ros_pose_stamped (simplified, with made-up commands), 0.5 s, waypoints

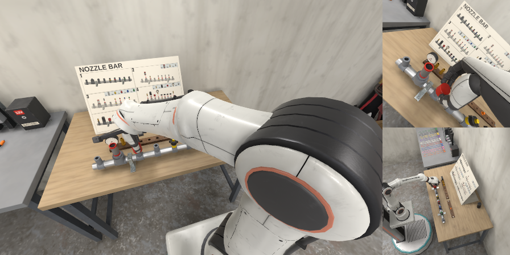R 525 249 131, 0 0 -100, 98 20 0, 32, tips 20 37 176, 34 90 178, 8 92 177, -14 61 80, -31 59 72. Base. Camera 19 134 681, 69 -20 -70, -28 -96 0
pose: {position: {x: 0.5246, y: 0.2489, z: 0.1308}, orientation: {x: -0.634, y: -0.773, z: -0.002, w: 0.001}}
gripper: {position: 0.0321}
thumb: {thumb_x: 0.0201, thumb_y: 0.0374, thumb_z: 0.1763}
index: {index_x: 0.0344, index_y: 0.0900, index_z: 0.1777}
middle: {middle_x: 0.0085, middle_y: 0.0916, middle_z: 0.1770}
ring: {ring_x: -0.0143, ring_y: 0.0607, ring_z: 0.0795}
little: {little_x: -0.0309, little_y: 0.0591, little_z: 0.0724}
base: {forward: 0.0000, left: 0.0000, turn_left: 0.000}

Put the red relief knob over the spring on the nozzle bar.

pose: {position: {x: 0.5264, y: 0.2492, z: 0.1286}, orientation: {x: -0.834, y: -0.552, z: 0.003, w: 0.000}}
gripper: {position: 0.0183}
thumb: {thumb_x: 0.0229, thumb_y: 0.0573, thumb_z: 0.1715}
index: {index_x: 0.0327, index_y: 0.0809, index_z: 0.1751}
middle: {middle_x: 0.0083, middle_y: 0.0833, middle_z: 0.1742}
ring: {ring_x: -0.0149, ring_y: 0.0606, ring_z: 0.0795}
little: {little_x: -0.0303, little_y: 0.0591, little_z: 0.0725}
base: {forward: 0.0000, left: -0.0001, turn_left: 0.000}
